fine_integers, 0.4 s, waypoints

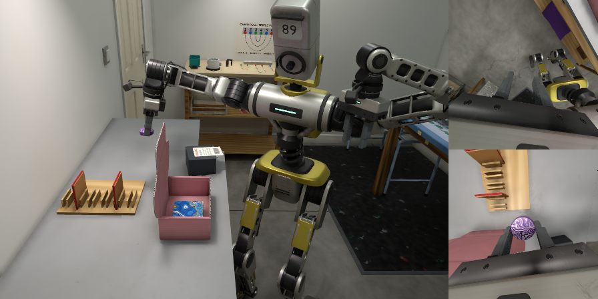R 366 -395 231, 14 -15 -98, -75 -67 0, 45. L 290 260 341, 0 0 -100, -42 -91 0, 40. Base. Camera 1156 372 698, -77 -45 -45, -52 86 4
36564,-39487,23077,27843,-12453,2820,4502,28982,25986,34067,30675,-6763,-12,3969,0,0,0

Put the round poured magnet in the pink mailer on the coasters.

30699,-30474,27415,27408,-13327,2651,3520,28992,25990,34060,30680,-6749,-27,3969,13,-2,0
